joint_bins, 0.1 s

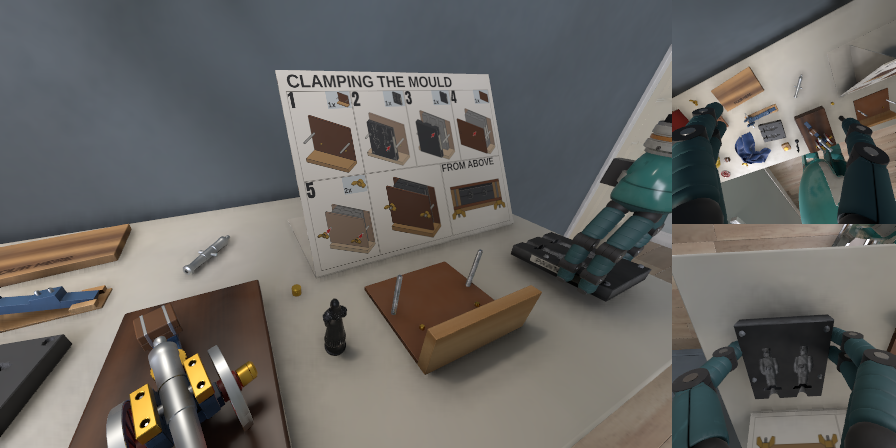R joints 72 69 -76 92 89 -74 -79, 479 -325 38, 0 1 -100, -47 88 1, 90, tips 0 -52 146, 12 54 147, -12 55 148. L joints 108 63 -69 65 -78 112 -61, 527 304 379, 0 0 -100, 0 -100 0, 126, tips 0 75 145, 12 -74 147, -12 -74 147. Torso joints 485. Base. Head 5 30. Camera 199 8 246, 86 8 -50, 9 -100 0

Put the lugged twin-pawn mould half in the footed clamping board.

133 128 130 136 129 122 137 150 128 128 128 128 128 128 128 128 128 128 128 128 128 128 128 128 255 128 128 128 128 128 128 128 128 128 128 128 128 128 128 128
